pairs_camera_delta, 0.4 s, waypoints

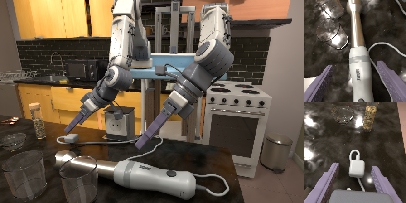R -272 83 594, -70 63 34, 21 -28 94, 60. L -14 91 419, -61 77 19, 25 -4 97, 80. Camera 344, 0 -96 -29

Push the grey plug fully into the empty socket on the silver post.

R: position x=-25 y=+47 z=+26 rotation rx=+1.6 ry=-0.3 rz=+5.8 | L: position x=+0 y=+0 z=+0
